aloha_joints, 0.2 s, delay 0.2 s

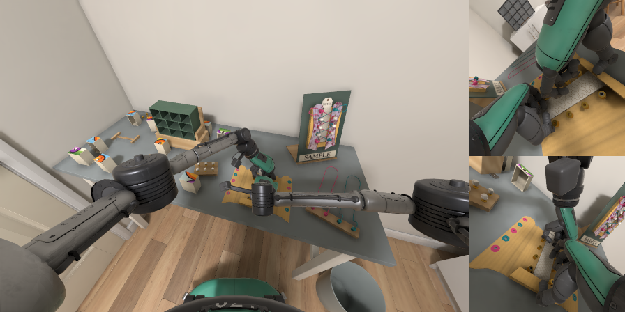R joints 63 39 -95 119 17 -91 104, 413 -86 18, 5 -2 -100, 95 -31 5, 32, tips 16 15 108, 16 79 109, 6 43 74, -10 40 66, -21 39 59. L joints 69 -5 -81 36 104 -64 -80, 504 -115 -5, 0 -1 -100, 31 95 -1, 0, tips 18 -36 102, 19 -57 102, 7 -44 72, -10 -41 65, -21 -39 58. Torso joints 282. Base. Head 0 41. Camera 118 1 538, 69 0 -72, 0 -100 0
[1.208, -0.079, -1.414, 0.624, 1.821, -1.118, -1.403, 0.00, 0.018, -0.036, 0.102, 0.019, -0.057, 0.102, 0.007, -0.044, 0.072, -0.010, -0.041, 0.065, -0.021, -0.039, 0.058, 1.107, 0.682, -1.655, 2.082, 0.303, -1.589, 1.823, 0.33, 0.016, 0.015, 0.108, 0.016, 0.079, 0.109, 0.006, 0.043, 0.074, -0.010, 0.040, 0.066, -0.021, 0.039, 0.059, 0.282, 0.000, 0.000, 0.000, 0.000, 0.720]

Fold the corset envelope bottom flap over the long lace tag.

[1.195, -0.098, -1.417, 0.579, 1.820, -1.117, -1.431, 0.09, 0.018, -0.030, 0.106, 0.018, -0.064, 0.107, 0.007, -0.044, 0.072, -0.010, -0.041, 0.065, -0.021, -0.039, 0.058, 1.098, 0.689, -1.629, 2.044, 0.377, -1.538, 1.787, 0.32, 0.015, 0.016, 0.109, 0.015, 0.079, 0.109, 0.006, 0.043, 0.074, -0.010, 0.040, 0.066, -0.022, 0.039, 0.059, 0.281, 0.000, 0.000, 0.000, -0.001, 0.719]
